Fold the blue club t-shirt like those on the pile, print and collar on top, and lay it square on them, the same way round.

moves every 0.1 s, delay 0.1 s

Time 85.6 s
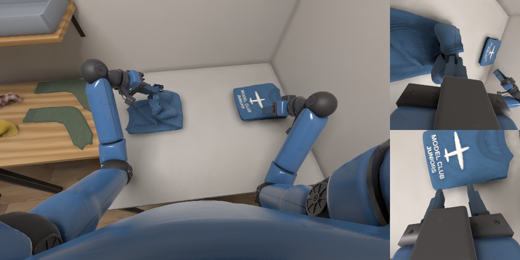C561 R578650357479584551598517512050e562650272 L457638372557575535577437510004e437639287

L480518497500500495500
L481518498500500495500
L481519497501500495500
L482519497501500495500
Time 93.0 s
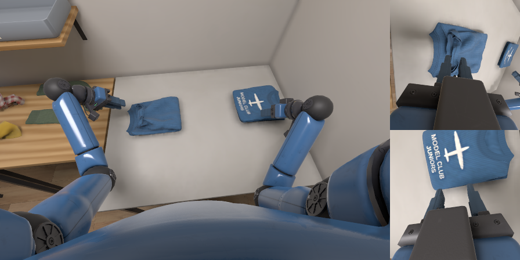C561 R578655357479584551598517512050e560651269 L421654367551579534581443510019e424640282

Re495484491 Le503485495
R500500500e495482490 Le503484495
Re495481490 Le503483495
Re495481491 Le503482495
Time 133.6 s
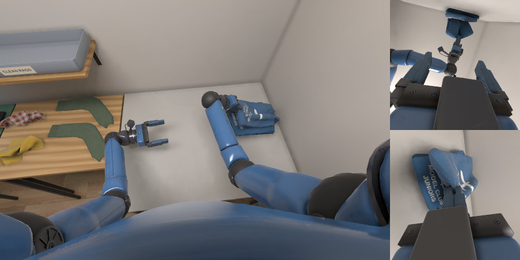C561 R556682383570565531566425508005e540644289 L466682350596510526474500597094e436649265

R489525498501500498500
R490525498
R492523498
R495520498
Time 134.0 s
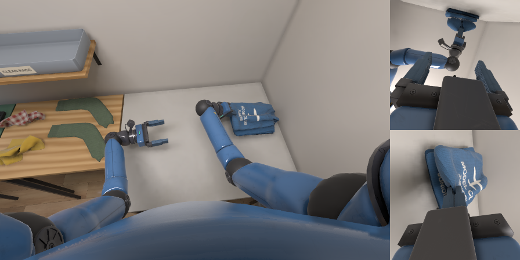C561 R551693382571563531564423507005e538643290 L466682350596510526474500597094e436649265

R497516499
R498513499
R498510499
R499506499
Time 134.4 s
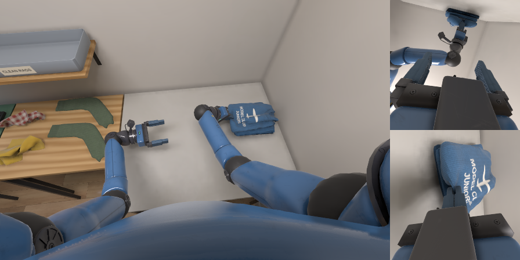C561 R550700382571563531564424507005e537642292 L466682350596510526474500597094e436649265

hold
hold
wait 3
R497500500
R493500499
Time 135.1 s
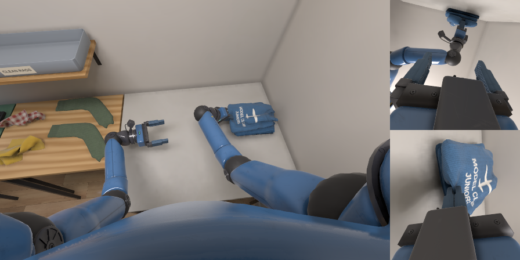C561 R550701382571563531564424507005e536642292 L466682350596510526474500597094e436649265

R491500499
R491500499500500500521
R494500500
R496500500500500500525
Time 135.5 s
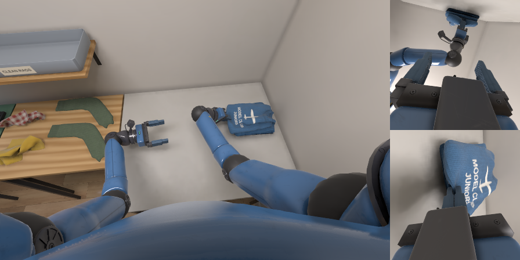C561 R546701381571563531564424507005e535642293 L466682350596510526474500597094e436649265

R493499499
R489499498500500500513
R486499497
R486499497500500500505
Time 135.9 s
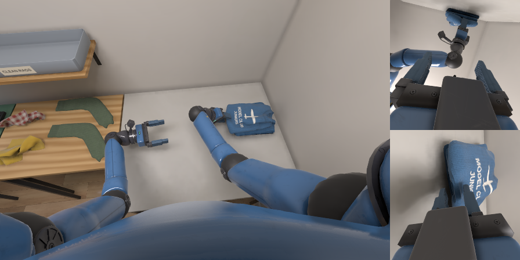C561 R543701381571563531564424507035e533641293 L466682350596510526474500597094e436649265

R486499498
R487499499
R493499499
hold
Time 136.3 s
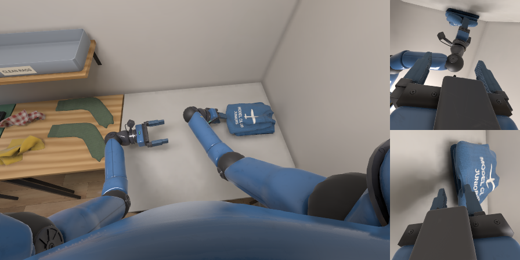C561 R537701380571563532564424507040e530640294 L466682350596510526474500597094e436649265

R500500499
hold
hold
R499499498501498500500 L501500502503501501500
R499499495503496501503 L503500504506503503495
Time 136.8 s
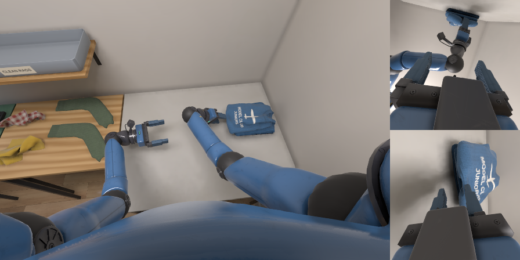C561 R536701380571563531564424507040e530640294 L466682350596510526474500597094e436649265

R499498493504495501500 L504500506507503504500
R499498492505495501505 L503500507508503505492
R498498491505494501500 L504500507510504505500
R498498490506493501500 L504500507510504505500
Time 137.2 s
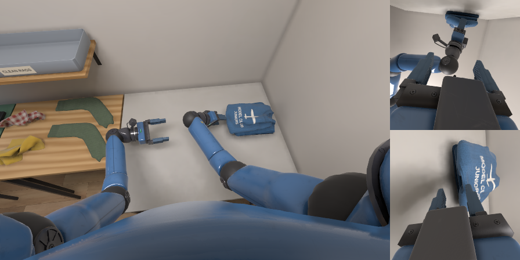C561 R536700377568562540565424507045e533644286 L467682353596513523479488597086e435648268

R498497490506493501500 L504500508511504506500
R498497490506493501503 L504501509511504506495
R498497490507493501500 L505501510512505506500
R498498489507493501500 L505500510513505507500
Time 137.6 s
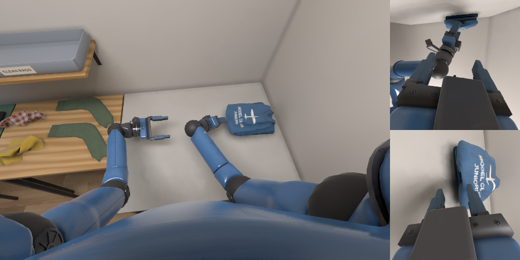C561 R535699373562559552565425507048e539649275 L469682357597518519487471595081e435646273

R498498490506493501500 L505500510513505508500
R499498490506493502504 L506501510513505508496
R499498491505493502500 L506501510513505507500
R498498492505494501500 L505500511514505507497
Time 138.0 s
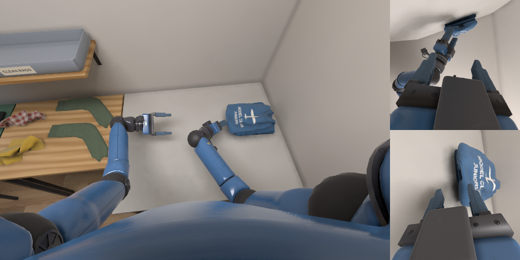C561 R534698368554555564566425507052e544651265 L471683361596525516499451587077e435644278

R498498493505495501500 L505500511514506508500
R499498494503496501500 L506501511514506508500
R500499496502498500500 L506501511514505508500
R500500499 L506500511514505508495
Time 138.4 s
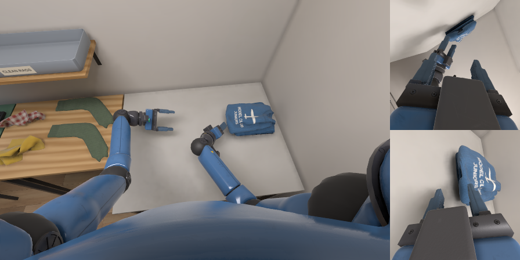C561 R533697365548551571567426508052e549652258 L474683366593533513512434574074e435642283

L505500511514505507500
L505501511514506507500
L506501511514506508500
L506500511514505508495
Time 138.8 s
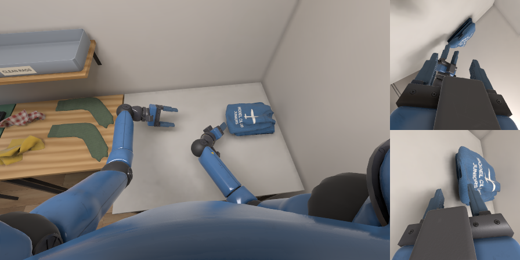C561 R533697365548550572567426507052e549652258 L476683371590541514526422557069e437640287

L505500510513505507500
L505500510512505507500
L505500509512504506500
L504501509512504506495
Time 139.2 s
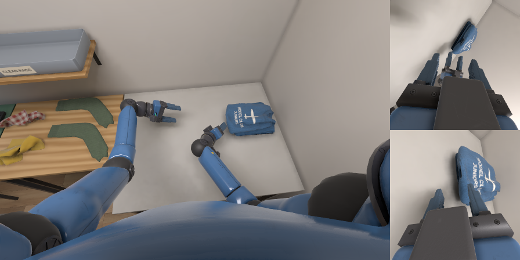C561 R533697365548550572567426507052e549652258 L479684376587548515540416538064e438638289

L504501508511504506500
L504500508510504506500
L504500507509504505500
L503500507509503504495
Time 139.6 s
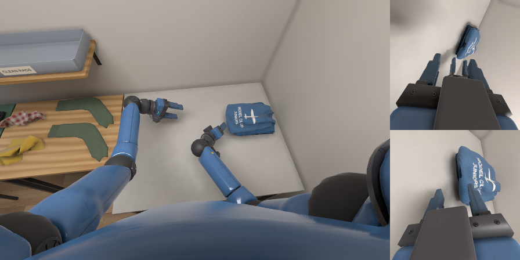C561 R533697365548550572567426507052e549652258 L480684379583552519549415520059e440637291

L503500506508503504500
L503500505507503504500
hold
hold
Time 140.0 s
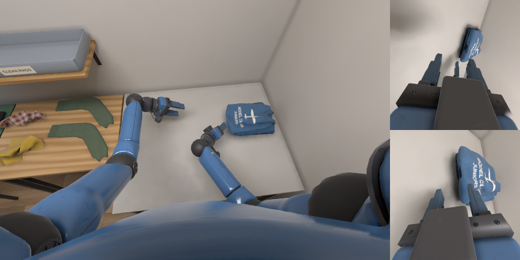C561 R533697365548550572567426507052e549652258 L482684382581555521555417507054e441637292

hold
R499500500 L499500500
R498500500500499500500 L498500500500499500500 B500500498
R497499500 L496499500 B500500496
R495499500500499500500 L495500499500499500500 B500500495
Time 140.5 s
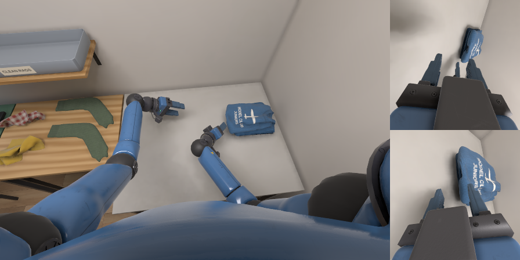C561 R533697365547550572567426508052e549652258 L482684382580555522555417507054e441637291

R493500501500499500500 L493500499500499500500 B500500494
R492500502500498500500 L491500498500498500500 B501500492
R490500502500498500500 L489499498500498500500 B501500490
R488500502500498500500 L487500498500498500500 B500500489
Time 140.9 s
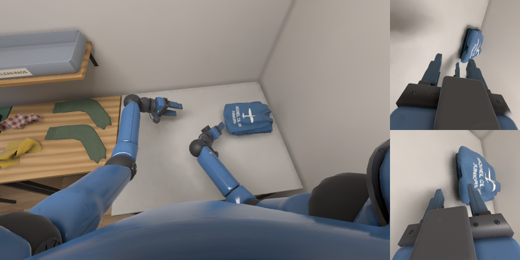C561 R530697366546550573566426509052e548652259 L478684382580555523555417508054e440638290

R487499502500497500500 L486500498500498500500 B500499488
R487499502500497500500 L485500496500497500500 B500499487
R485500502500497500500 L483499496500497500500 B500499485
R484500502500497500500 L482500496500497500500 B500500483
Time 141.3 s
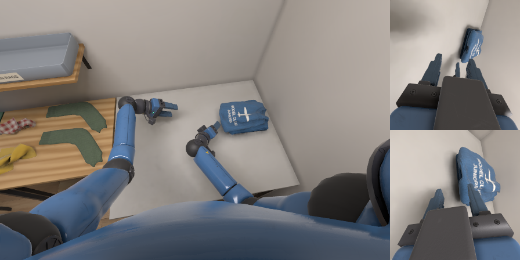C561 R524697367543550575566426512052e547652260 L472684381579555526555417510054e438639287

R482499502500496500500 L481500496500496500500 B500500482
R480500502500496500500 L480500495500496500500 B500499482
R480500502500496500500 L478500494500496500500 B500499481
R480500501500496500500 L478499493500496500500 B501499479
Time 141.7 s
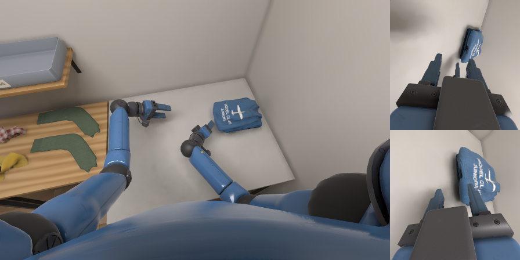C561 R516697367539550577565426515052e544652262 L464684379577555531554417513054e436641284

R479500501500496501500 L477499493500496500500 B501499478
R477499501500495501500 L476500493500496500500 B500499478
R477500501499495500500 L476500493500496500500 B500499478
R476500500500495500500 L476500491500495500500 B500499477
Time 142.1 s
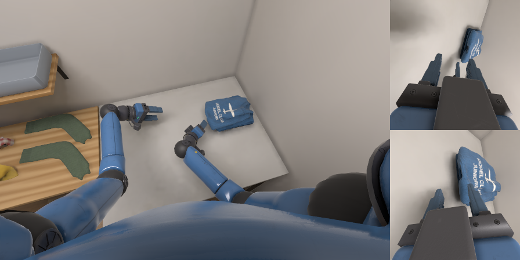C561 R507697368534550580564426519052e541651264 L453684376575555536553417516054e433643279

R475499499500495500500 L475500490500495500500 B500499476
R476500499500495500500 L475500490500495500500 B500499476
R476499499500495500500 L475499490500495500500 B500499476
R476500498500495500500 L476500489500496500500 B500499476
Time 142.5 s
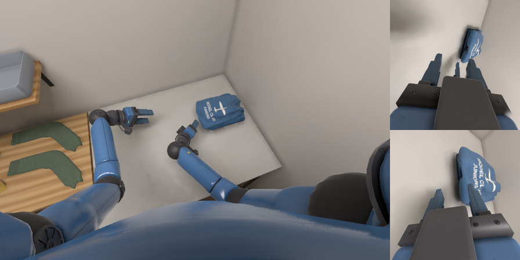C561 R496697368528550582563426524052e537650267 L442684372572555541552417520054e431645275

R475500498500495500500 L476500489500496500500 B500499476
R476500497500496500500 L476500489500495500500 B501499477
R477499497500496500500 L476500488500495500500 B501499477
R477499497500495500500 L477500488500495500500 B500499477
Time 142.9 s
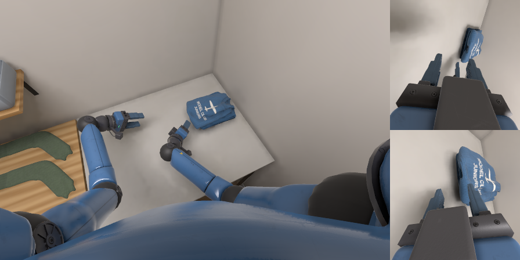C561 R485697367522550584561426528052e532649269 L431684367569555546550417524054e429646270

R477500496500495500500 L478500488500496500500 B500499477
R478500496500495501500 L479500488500496500500 B500500478
R479500496500495501500 L479499488500496500500 B500500479
R480500496499496500500 L480500488500496500500 B500499480
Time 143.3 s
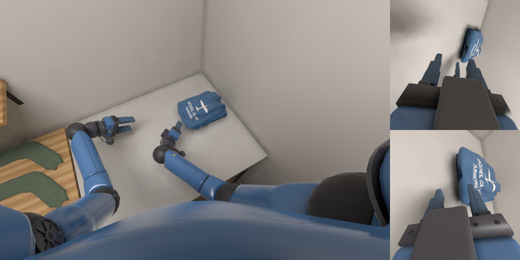C561 R475697365516550585559426533052e528648270 L421684362566555551548417527054e427647266

R480499495500496500500 L481500488500496500500 B500499480
R482500495500496500500 L483500489500496500500 B500499481
R484500496500497500500 L485500489500496501500 B501499482
R484499496500497500500 L486500489500497501500 B501499484
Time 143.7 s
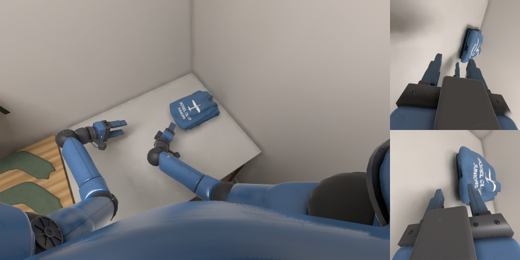C561 R467697363511550586556426536052e525646271 L413684356563555555546417530054e427648263

R485499496500497500500 L486500491499497500500 B500500485
R487500496500497500500 L487500492 B500500487
R488500496500497500500 L489499491500498500500 B500500488
R490500496 L491499492501497500500 B500499489
